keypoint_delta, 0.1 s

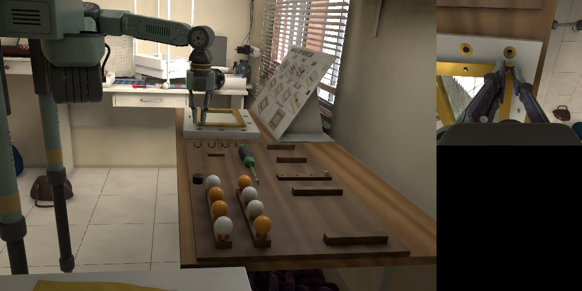R -46 311 1141, 0 100 0, -99 0 -13, 13. Base. Camera 366, 2 33 94, 100 -5 0

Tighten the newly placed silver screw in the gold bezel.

R500501499494500515507500484 B500500500
